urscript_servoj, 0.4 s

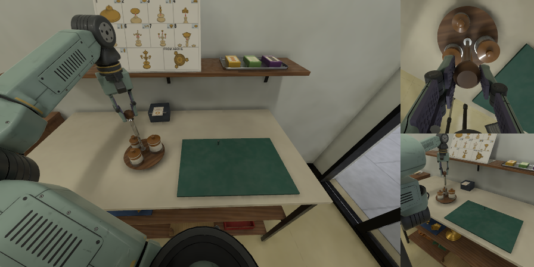R joints -79 111 73 83 70 108 130, 659 295 255, 0 0 -100, 64 -77 0, 32. Torso joints 618. Base. Camera 239 5 554, 73 4 -68, 6 -100 0
servoj([-1.3860, 1.9368, 1.2717, 1.4489, 1.2287, 1.8928, 2.2714])
rq_move(188)
set_torso([0.618])
set_base([0.000, 0.000, 0.0000])

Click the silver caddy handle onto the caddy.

servoj([-1.3950, 1.9224, 1.2777, 1.4789, 1.2356, 1.8768, 2.2574])
rq_move(255)
set_base([0.000, 0.000, 0.0001])
